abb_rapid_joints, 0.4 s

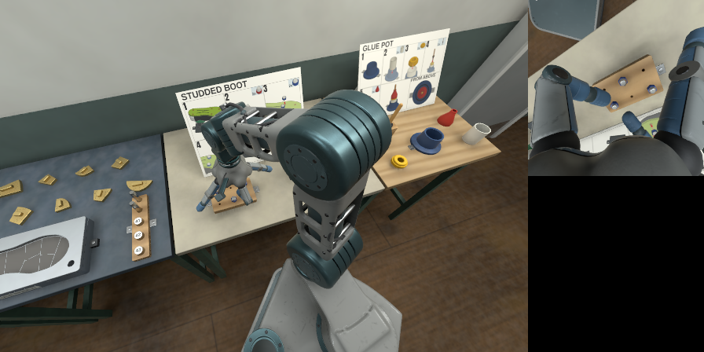R joints -54 -15 6 124 1 50 9, 270 415 883, 0 -1 -100, 51 86 -1, 31, tips 0 -23 127, 123 0 139, 0 27 127, -124 0 138. Torso joints 535. Base. Head 25 57. Camera 3 193 1493, 49 23 -84, 43 -90 0
MoveAbsJ [-53.6,-15.2,6.2,124.2,0.6,50.2,9.3], vmax, fine, tool0;
g_MoveTo 31.0;
Set_thumb [0.0,-23.2,127.1];
Set_index [123.4,0.0,138.7];
Set_middle [0.0,26.8,127.3];
Set_ring [-124.1,0.0,137.8];
Set_torso [534.9];
Set_base [0.0,0.0,0.0];
Set_head [25.3,57.5];

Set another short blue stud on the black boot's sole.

MoveAbsJ [-52.6,-18.4,13.1,125.3,-0.3,41.5,-1.9], vmax, fine, tool0;
g_MoveTo 26.7;
Set_thumb [0.0,-21.5,126.4];
Set_index [121.4,0.0,140.1];
Set_middle [0.0,23.8,126.7];
Set_ring [-119.4,0.0,142.1];
